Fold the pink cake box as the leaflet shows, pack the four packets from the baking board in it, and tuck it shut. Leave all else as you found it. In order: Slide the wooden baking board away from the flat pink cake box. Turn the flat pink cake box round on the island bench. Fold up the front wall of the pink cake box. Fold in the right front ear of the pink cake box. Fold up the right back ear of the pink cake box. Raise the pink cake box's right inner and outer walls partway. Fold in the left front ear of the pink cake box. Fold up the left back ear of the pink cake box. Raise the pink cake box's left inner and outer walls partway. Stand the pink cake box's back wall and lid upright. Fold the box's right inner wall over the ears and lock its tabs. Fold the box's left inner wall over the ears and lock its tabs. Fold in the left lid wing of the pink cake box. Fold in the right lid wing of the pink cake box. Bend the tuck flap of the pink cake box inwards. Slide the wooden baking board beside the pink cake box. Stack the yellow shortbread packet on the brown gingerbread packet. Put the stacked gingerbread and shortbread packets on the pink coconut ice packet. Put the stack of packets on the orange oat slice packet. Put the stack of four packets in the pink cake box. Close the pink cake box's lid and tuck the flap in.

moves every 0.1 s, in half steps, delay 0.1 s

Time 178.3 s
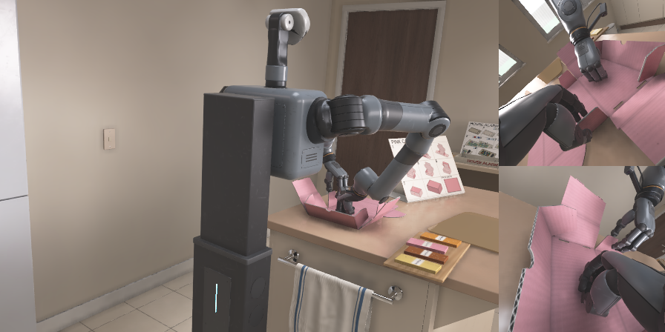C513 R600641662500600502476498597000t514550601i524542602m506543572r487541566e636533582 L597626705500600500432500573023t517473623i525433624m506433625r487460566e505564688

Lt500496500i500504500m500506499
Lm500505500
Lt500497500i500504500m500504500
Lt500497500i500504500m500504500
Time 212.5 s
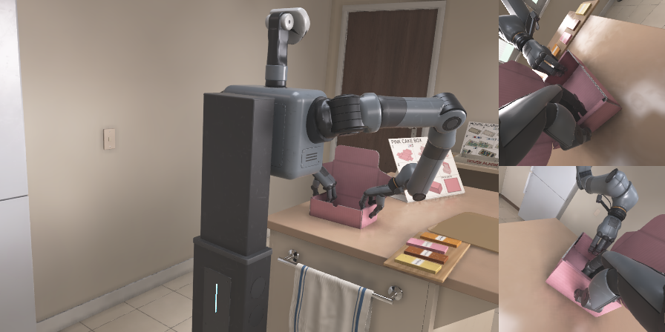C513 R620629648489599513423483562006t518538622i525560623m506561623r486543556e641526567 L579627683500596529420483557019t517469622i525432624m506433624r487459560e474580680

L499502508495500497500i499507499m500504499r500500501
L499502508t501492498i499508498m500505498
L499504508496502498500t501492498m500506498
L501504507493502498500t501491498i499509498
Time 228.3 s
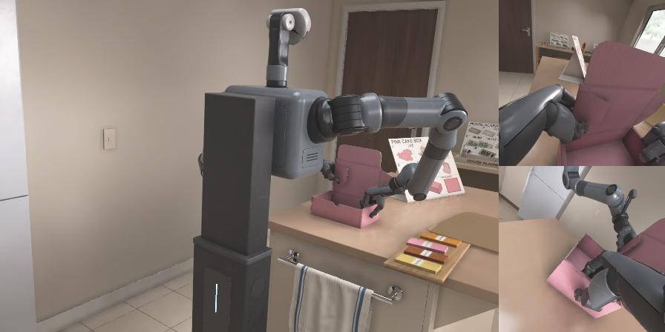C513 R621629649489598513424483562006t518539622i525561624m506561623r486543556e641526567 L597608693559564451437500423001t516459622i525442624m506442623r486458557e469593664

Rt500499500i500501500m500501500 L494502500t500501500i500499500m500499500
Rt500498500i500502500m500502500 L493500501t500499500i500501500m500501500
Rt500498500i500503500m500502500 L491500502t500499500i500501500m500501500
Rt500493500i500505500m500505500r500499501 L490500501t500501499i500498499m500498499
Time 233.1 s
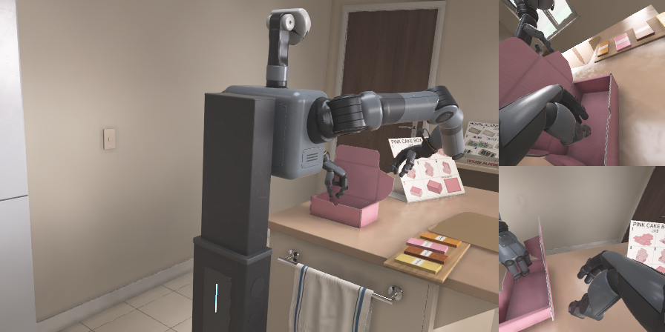C513 R649593669454588493486500599046t517515624i526578625m506578624r487540567e638522577 L590618669499600500400499502009t517466624i525440624m506440625r487459567e477579681

R479550510501504504500 L507562508
R481552509500504503500 L503544503
R481550509500504503500 L500530500
R488530505 L498522501
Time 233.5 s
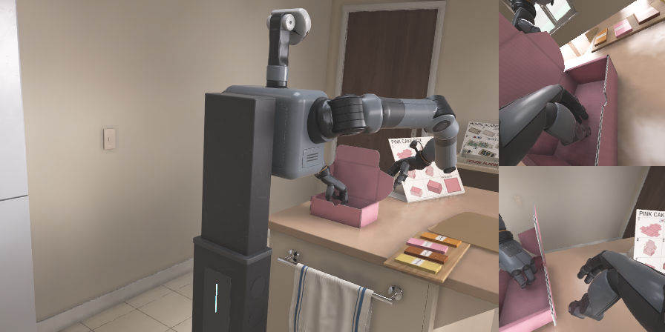C513 R645605672451587495489500599046t517515624i526578625m506578624r487540567e638529579 L592632671499600500400499502009t517466624i525440624m506440625r487459567e478583678

L500520500
L500520500
L499522498
R501502502 L497524500500500500500
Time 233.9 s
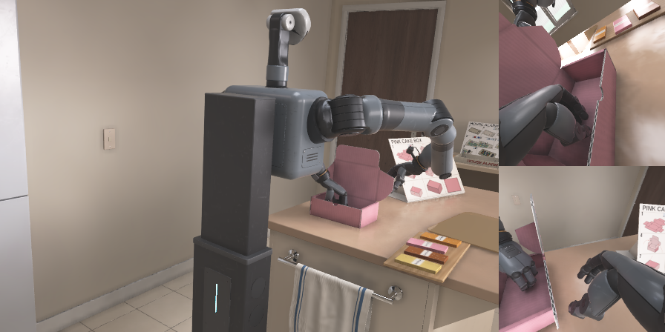C513 R643608672450586495490500600046t517515624i526578625m506578624r487540567e637531579 L592635671500600500400500502010t517467624i525440624m506440625r487459567e478584677

hold
hold
hold
hold
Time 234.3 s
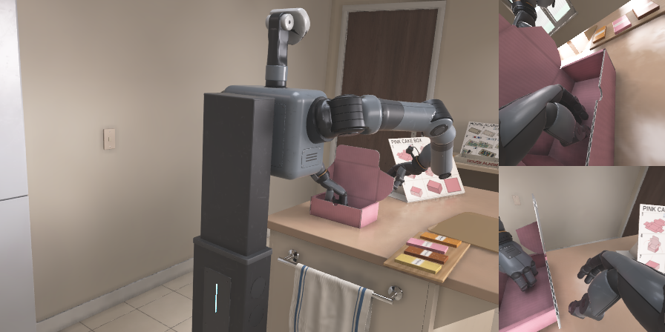C513 R643608672450587495490500600046t517515624i526578625m506578624r487540567e637532579 L592635671500600500400500503010t516467623i525440624m506440625r487459567e479584677

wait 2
R505502503
hold
R504502505 Li500500501
hold
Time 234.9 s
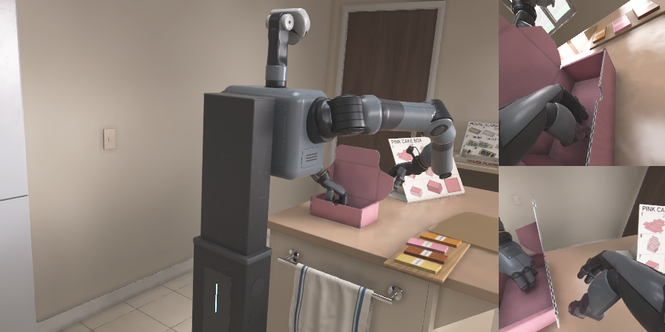C513 R643608672450587496490499600046t517515624i526578625m506578624r487540567e637532580 L592635671500600500400500503010t516467624i525440625m506440625r487459567e479584677

hold
R500502484500510506500
R497502469499522508500e517474446 Lt501499500
R495502464499528511500 Li500498500
R494502471500528516500
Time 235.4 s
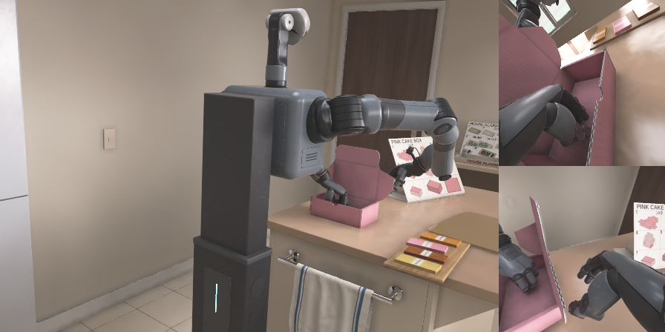C513 R642608668447585501501499600046t517515624i526578625m506578624r487540567e640528571 L592635671500600500400500503010t516467624i525441625m506440625r487459567e479583677

R493504477500528516500 Lt502499500
R494504481502530514500 L498524501
R491504484503530516500t501499500
R487504485503530516500t502499500
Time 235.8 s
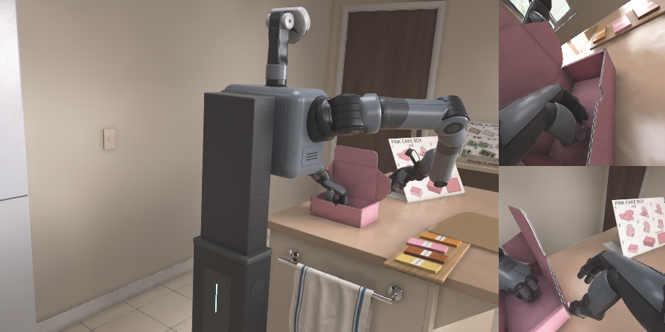C513 R641608663440579513520499598045t515517624i526578625m506578624r487540567e641528562 L592635671500600500400500503010t517467624i525440624m506440625r487459567e479583677

R484504488505530515500t503498500 Lt501498500i500498501
R481504490506530513500
R478504493506530513500t503497500
R476504497506530513500t503497500
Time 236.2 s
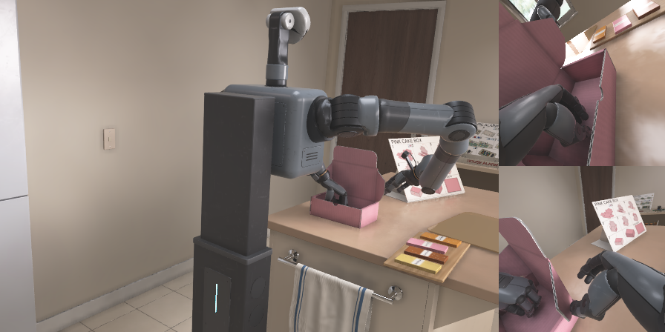C513 R637608660437571532545499589045t516517623i526578625m506578624r487540567e641533546 L592635671500600500400500503011t517467624i525441625m506440625r487459567e479583677

R473502500505532512500t503497500 Lt501497500
R471502504506530510500t502500500i500498500m500498500 Li500497500
R472502511504518507500t501504500i500497500r500500499
R476502518t501511499i500494499m500496499r500500498
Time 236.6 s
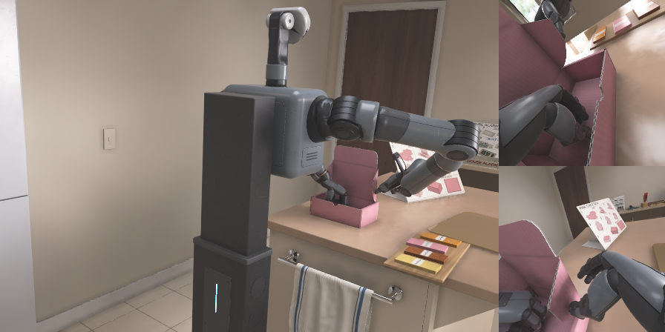C513 R631609660441564548563500578044t517516623i526577625m506577624r487540567e638546535 L592635671500600500400500503010t517467624i525440625m506440625r487459567e479583677

R483502523t502522496i499489498m500490498r500500497
R490502522t503532490i499483496m500484495r500500497 Li500499501
R494502518t502523493i499488497m500488497r500500497
R493502517t502512496i499491498r500500497
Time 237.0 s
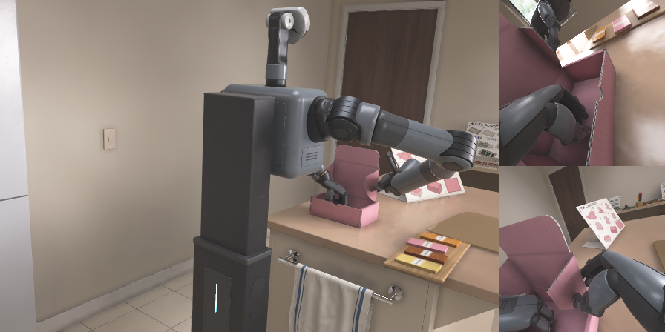C513 R628608663441564549564500577017t517534620i525567623m506568622r487540564e638548537 L592635671500600500400500503011t517467624i525439625m506440625r487459567e479583677

R492500518t501505499i500494499m500495499r500500497 Li500499500
R490500516t501505499i499493499m500493499r500500497
R489502518t501503501i500494500m500495500r500500497 Lt502496499
R489502518t502506499i500494499m500494499 Lt503496499
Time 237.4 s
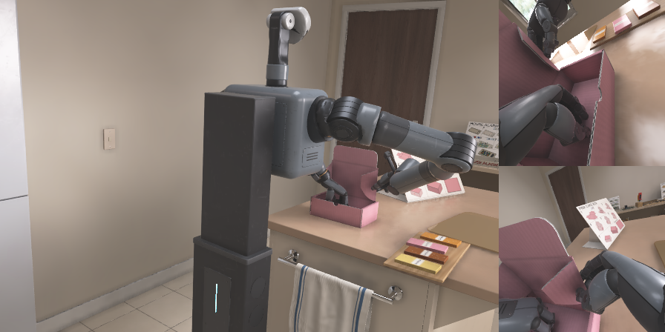C513 R627608665441564549564500577006t517541619i525562623m506563622r487541560e638549538 L592635671500600501400500503011t516468624i525439625m506440625r487459567e479583677

R490502516t504517493i499490497m500489496r500501498
R490504516t503515494i499492497m500491497 L496524498
R489502515t503513495i499491497m500491497r500501499 Lt504495499
R488502513t503515494i499491497m500490497r500501499
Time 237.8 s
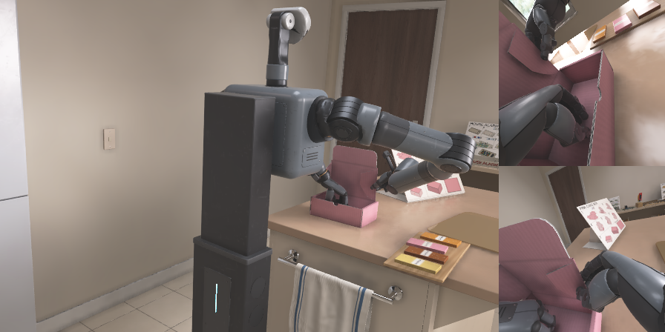C513 R627608667441564549564500577000t517543619i525558622m506560622r487541557e638550540 L592635672500600501400500503012t516468624i525439624m506440625r487459567e479583677

Rt504521490i499487496m500487495r500501499 Li500500501
Rt504522488i499487495m500486494 Lt504494499
Rt505524487i499485494m500484493
Ri499485494 Lt504494499
Lt504494499
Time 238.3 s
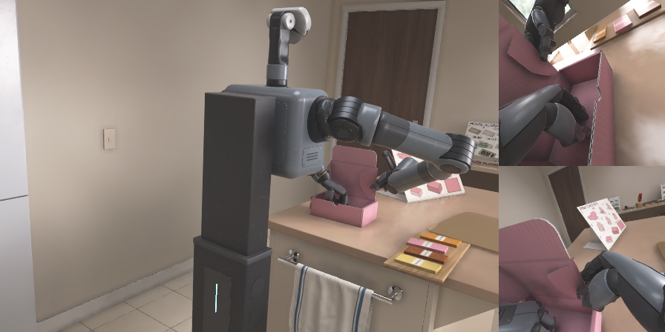C513 R627608667442564549564500577000t516543619i524557623m506559622r486542556e638550540 L592635672501600501400501502010t517467624i525441625m506440625r487459567e478583677

R488504508 Lt504494499
Lt504494499i500498500
Lt504494499
Rt504519491i499489496m500488495
R488504505t501507498i500496499m500496499
R489504502t500499500i500501500m500501500 Lt503495499
R490504501t500499500i500501500
R493504498t500500499i500499499m500499499
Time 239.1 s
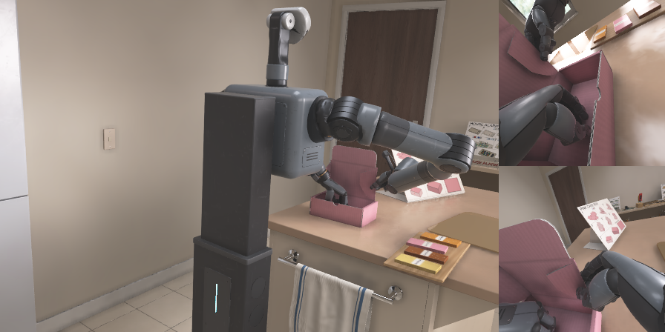C513 R627608667441564549564500577002t516542620i525560624m506562623r486542556e638550540 L592635672500600501400500502009t518466623i525440625m506440625r487459567e478583677

R496504495t501500499i500498499m500498499 Lt502496499
R498504494t501497500i500501499m500501499
R499504493t501485502i501509500m500509500r500499504
R502504490500500500500t502486503i501506500m500505500r500499505 Lt501497499
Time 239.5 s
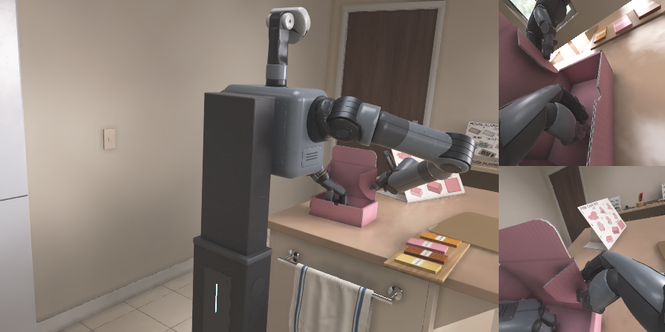C513 R626608666441564549564500577013t516537620i525565624m506567623r487542557e638549539 L592635672501600500400501502009t518465623i525439625m506440625r487459567e478583677

R510504484t502479503i501511501m500510501r500499505 L497524497t501498500
R519504479t502483502i501509501m500507501r500499505
R527504479t501487501i501514500m500512500r500499505 Lt500498500
R530502482500498500500t499496500m500505500 Lt500499500
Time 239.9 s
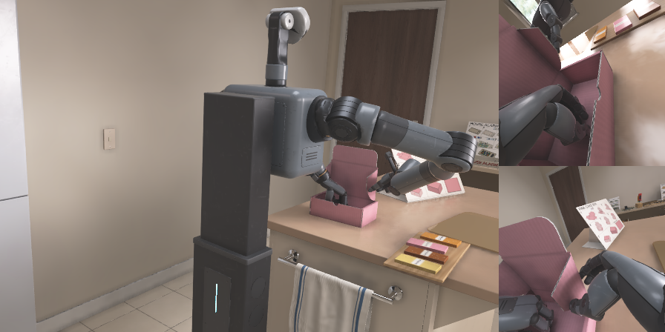C513 R629608661441564549564500577047t518515623i526578625m506578624r487540564e638548535 L592635672501600500400501502008t518465623i525439625m506440625r487459567e478583677

R535502488495492494500i500502500m500500501r500500502 L496524498
R540496492490488488500t499506500i500496500m500497500r500500501
R540460494486494483500t500506500i499490500m500495500 L497524500t501500500
R529426494483506480500i499493500m500495500
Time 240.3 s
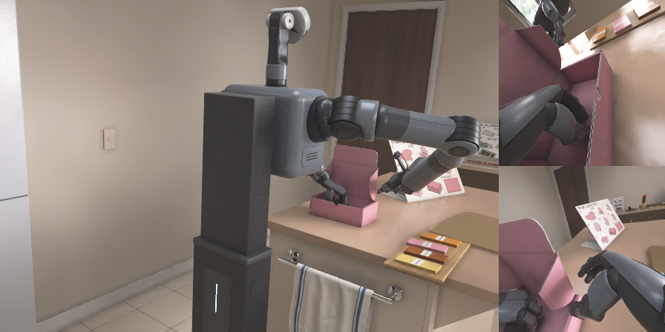C513 R637605658444571542560500580044t517518623i526578624m506578624r487540566e640532539 L592635671500600500400500503009t517465623i525440624m506440625r487459567e478583677

R516414497482508479500t500503500m500495500 Li500500501
R507418502482506479500t500503500i500496500m500495500e485398507 Lt500500501i500499501
R496422514483504480500i500496500m500495500e484422509
R474430522481500482500t500503500i500496500m500495500e486434520
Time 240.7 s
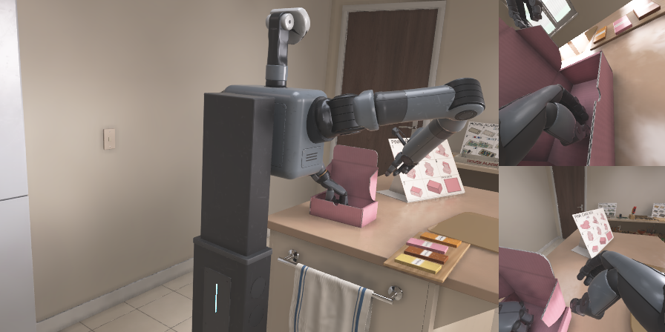C513 R639586658458583536564500577034t517522623i526572624m506572624r487540566e638511540 L592635671501600500400501503008t517465624i525441625m506440625r487459567e479584677

R461442537483498480500t500503500i500496500m500496500e492448536 Lt500501500
R447466546486498483500t500503500i500496500m500497500e496468551
R445484550488500486500t500501500i500501500m500499500e500480558 Lt500502500i500498500
R448494547491500489500t501508499i500497500m500496499r500500499
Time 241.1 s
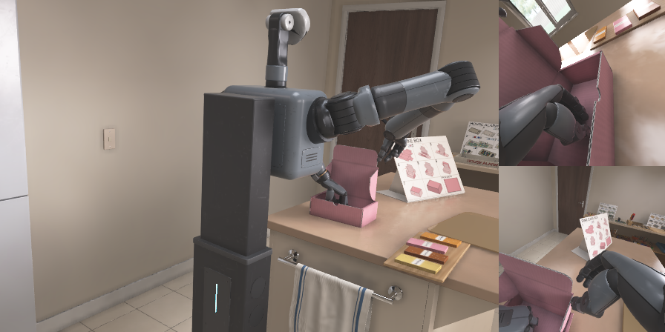C513 R629577666469591526564500577027t517524623i525568624m506567624r487540566e637503550 L592635671501600500400501502009t517465623i525441625m506440625r487459567e479584677

R465498533t500502500i500499500m500499500r500500501
Rt500505499i500496499m500497499r500500499
R501500504500500500500t499498500i500500501m500502500r500500501 Lt500502500
R504502502i500500501m500500501
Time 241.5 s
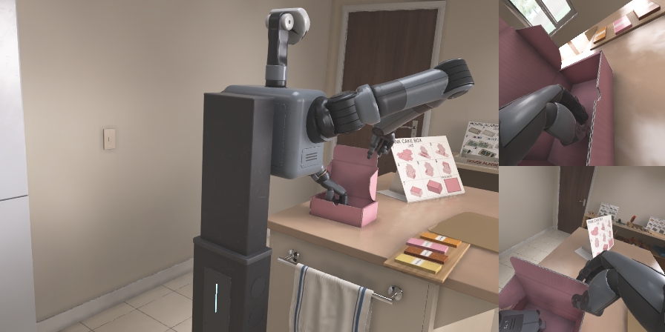C513 R624577670471593525564500577020t517529623i525566624m506565624r487540566e637503555 L592635671501600500400501503009t517465623i525440624m506440625r487459567e479584677

Rt500502501i500496501m500497501 Lt500503501
Rt500503501i499493500 Lt500503501
Rt500504501i499493500m500494500 Lt500499500i500501500m500501500r500500499
Rt500505500i499492499m500494500 Lt500494499i500503499m500503499r500500497
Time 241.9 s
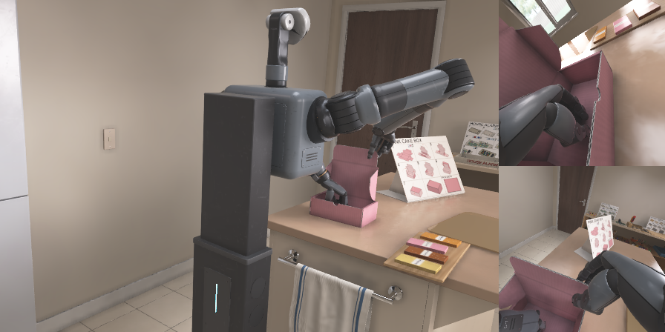C513 R624576670471593525564499577016t517530624i525562625m506563625r487540567e637503555 L592635671501600500400501503009t517466623i525440624m506440624r487459567e478584677

Rt500505500i499493500m500494500 Lt501493498m500504498
Rt500506500i499493500m500494500 Lm500503499r500500497
Rt500505500m500494500 Lt501496499m500501500r500500497
Rt500506500i500496499m500495500 Lr500500497
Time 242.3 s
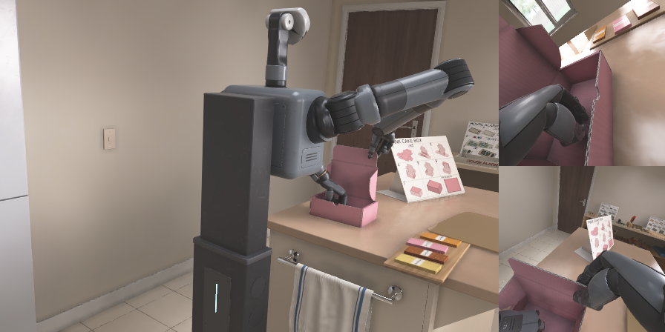C513 R624576670471593525564499577001t517536624i524553626m506555625r487540567e637503555 L592635671500600500400500503004t517464622i524443623m506444623r487459563e478584677

Rt500503499i500496499m500498499 Lt501498500m500499500r500500497
Rt502518493i499489496m500492495r500500498 Lr500500497
Rt504531485i499482492m500486491r500500497 Lt501499500i500499500r500499498
Rt506538479i498478489m500482489
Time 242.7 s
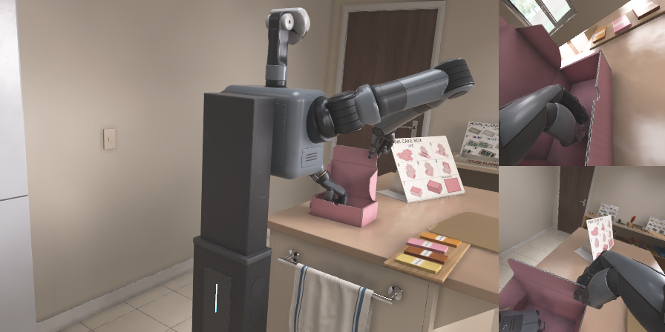C513 R624576670471593525564499577000t517538624i524552625m506553625r487540566e637503555 L592635671500600500400500503004t517464622i524443623m506443623r487459560e478584677

Rr500500497 Lt501498500
Ri498478489m500482489r500500497 Li500500501
Rr500500497 Lt501496499i500501500m500501500
Rr500500497 Lr500499499
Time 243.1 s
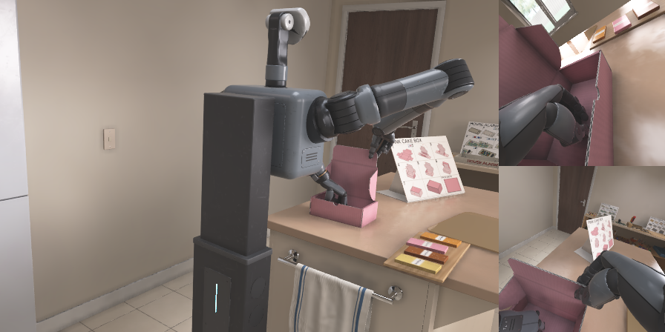C513 R624577670471593525564499577000t516539623i524551625m506553624r487540561e637503555 L592635671500600500400500503004t517464622i524443624m506443623r487458559e478584677

Lt501497499m500500501
Rr500501497 Lt501498500i500499500m500499500
Lm500499500
Lr500501501
Rr500501498
R507504502 Lt501497500i500500501
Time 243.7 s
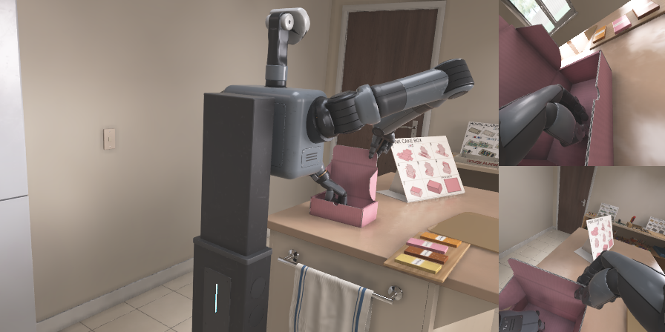C513 R624577670471593525564499577000t516539623i524551625m506553624r487542557e637503555 L592635671500600500400500503004t517464622i524443623m506442623r487458559e478584677

hold
Lr500500499
Lt500498500
Lt500499500i500498500m500499500r500500501
R506504500502500499500 Lt500500501r500500502
R502504496512500490500 Lm500499501r500501503
R499506493521500482500 Lt500501501i500498501m500499501r500501503
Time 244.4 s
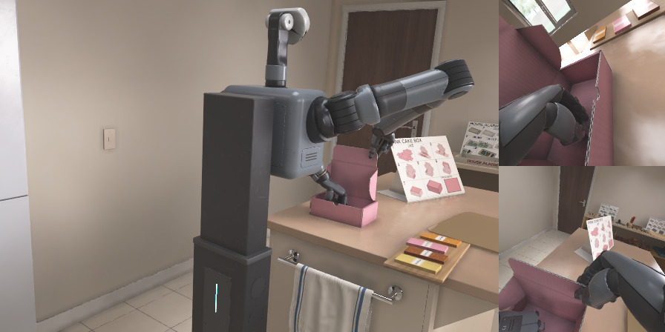C513 R624577670472593525564498577000t516539623i524551625m506553624r486542556e637503555 L592635671500600500400500503005t517463623i524442624m506442623r487458560e478584677

R498506491527500479500 Lt500503501i500498501m500498501r500501506
R496506493528500478500 Lt500504500
R496508493525500481500 Lm500499500
R500506497515500490500i498476488r500501500 Lt500505501
